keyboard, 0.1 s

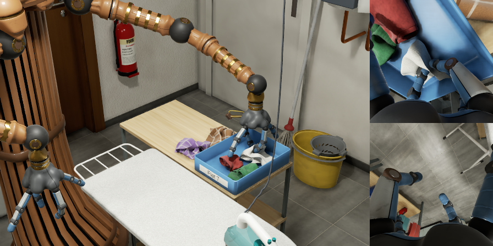R -478 1127 1328, 0 100 0, 78 0 -63, 66, tips 0 -43 179, 146 0 157, 0 43 179, -146 0 157. L 266 1220 1808, -1 99 -15, -65 11 75, 0, tips 0 6 177, 140 0 161, 1 -13 179, -140 0 161. Base. Camera 2124, -1 52 86, 100 2 0

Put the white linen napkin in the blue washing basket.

L> thumb 0 11 3 middle -1 -18 8
